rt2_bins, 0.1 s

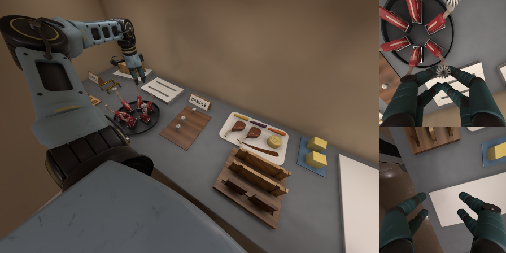R 385 -294 219, 0 0 -100, 99 -14 0, 59, tips 19 -38 131, 19 38 131, -19 37 131, -19 -37 131. L 386 642 158, 0 0 -100, 30 95 0, 9, tips 19 13 131, 19 -12 131, -19 -8 130, -19 4 131. Base. Head 41 52. Camera 109 51 529, 47 41 -79, 66 -75 0

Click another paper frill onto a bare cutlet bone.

0 128 128 128 128 128 128 119 128 128 128 128 128 128 128 128 128 128 128 128 128 128 126 128 128 128 255 128 128 128 128 128 128 128 128 128 128 128 128 128 128 128 128 128
